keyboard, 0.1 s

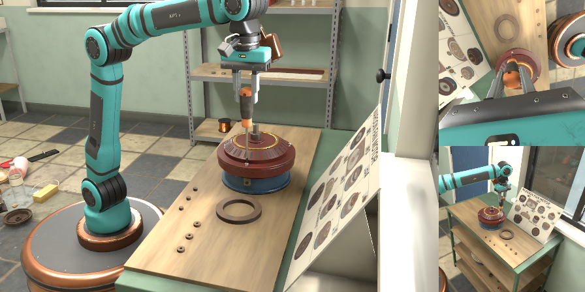R 53 333 1011, 0 100 0, -93 0 37, 31. Base. Camera 620, -1 41 91, 100 4 0

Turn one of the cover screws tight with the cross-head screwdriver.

> x31
